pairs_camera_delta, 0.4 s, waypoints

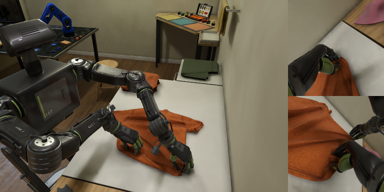R -57 239 988, 7 83 56, 99 -1 -11, 27, tips 15 28 124, 21 69 125, 4 70 125, -12 68 122, -27 69 110. L 152 311 899, 1 83 56, -94 -19 29, 7, tips 17 -42 119, 21 -61 123, 4 -67 124, -13 -67 122, -28 -69 110. Base. Camera 776, -2 -83 -56

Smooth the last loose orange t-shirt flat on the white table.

R: position x=-5 y=+0 z=+0 grip=-27 thumb thumb_x=+1 thumb_y=+21 thumb_z=-6 index index_x=+0 index_y=-14 index_z=-2 middle middle_x=+0 middle_y=-9 middle_z=-2 ring ring_x=+0 ring_y=-6 ring_z=+0 little little_x=+0 little_y=-5 little_z=+0 | L: position x=-4 y=-1 z=+1 grip=-7 thumb thumb_x=+0 thumb_y=-8 thumb_z=-2 index index_x=+0 index_y=+8 index_z=-2 middle middle_x=+0 middle_y=+8 middle_z=-1 ring ring_x=+0 ring_y=+7 ring_z=+0 little little_x=+1 little_y=+7 little_z=+0
